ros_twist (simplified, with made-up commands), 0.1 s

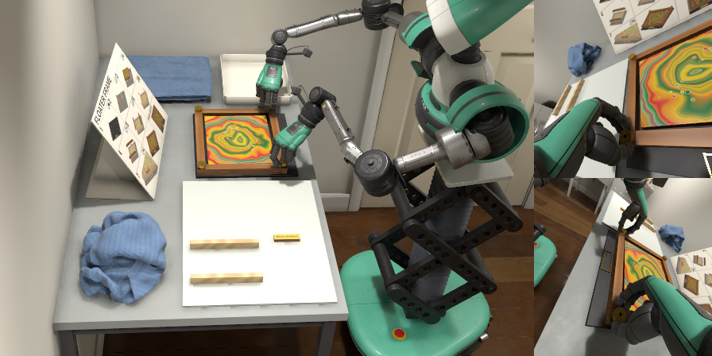R 481 -380 50, 0 0 -100, 34 94 0, 23, tips 15 28 125, 24 67 125, 6 66 125, -10 40 66, -22 39 59. L 485 -88 51, 0 -1 -100, -90 -44 0, 21, tips 15 -29 125, 24 -65 126, 7 -66 125, -10 -40 66, -21 -39 59. Base. Camera 820 1509 1300, -14 -76 -63, -99 12 7

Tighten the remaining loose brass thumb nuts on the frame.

right_twist: {linear: {x: -0.001, y: -0.003, z: -0.001}, angular: {x: 0.00, y: 0.00, z: -0.35}}
right_gripper: {position: 0.020}
right_thumb: {thumb_x: 0.000, thumb_y: 0.000, thumb_z: 0.000}
right_index: {index_x: 0.000, index_y: -0.011, index_z: 0.000}
right_middle: {middle_x: 0.000, middle_y: -0.014, middle_z: 0.000}
right_ring: {ring_x: 0.000, ring_y: 0.000, ring_z: 0.000}
right_little: {little_x: 0.000, little_y: 0.000, little_z: 0.000}
left_twist: {linear: {x: 0.004, y: 0.000, z: 0.002}, angular: {x: 0.00, y: -0.02, z: -0.35}}
left_gripper: {position: 0.005}
left_thumb: {thumb_x: 0.000, thumb_y: 0.033, thumb_z: -0.009}
left_index: {index_x: 0.000, index_y: 0.015, index_z: 0.001}
left_middle: {middle_x: 0.000, middle_y: 0.012, middle_z: 0.001}
left_ring: {ring_x: 0.000, ring_y: 0.000, ring_z: 0.000}
left_little: {little_x: 0.000, little_y: 0.000, little_z: 0.000}
cmd_vel: {linear: {x: 0.000, y: 0.000}, angular: {z: 0.00}}
